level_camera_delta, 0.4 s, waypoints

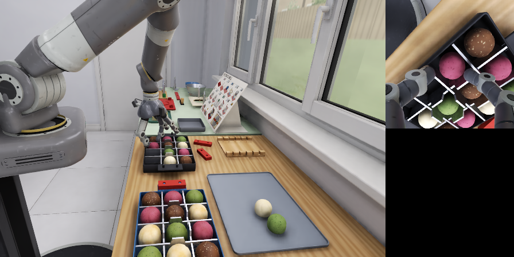R -146 399 861, 2 100 3, 60 -4 80, 43, tips 0 -34 176, 30 119 162, 0 32 178, -30 118 163. Base. Camera 462, 2 37 93, 100 -5 0

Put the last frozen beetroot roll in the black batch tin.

R502505504499500502494t500504500i500505495m500497500r500506495 B500500500
